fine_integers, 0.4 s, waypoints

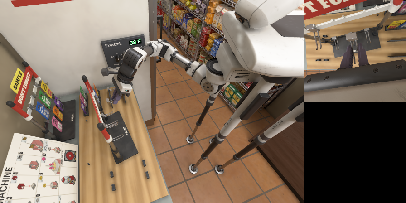R 741 172 1168, 46 27 -85, 51 -86 0, 14. Base. Camera 529 583 1683, 5 -62 -78, -100 -6 -1
74132,17176,116793,-27836,-7605,-8006,1398,0,0,0

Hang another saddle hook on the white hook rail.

75779,21241,117634,-27771,-7789,-8016,0,-11,11,1
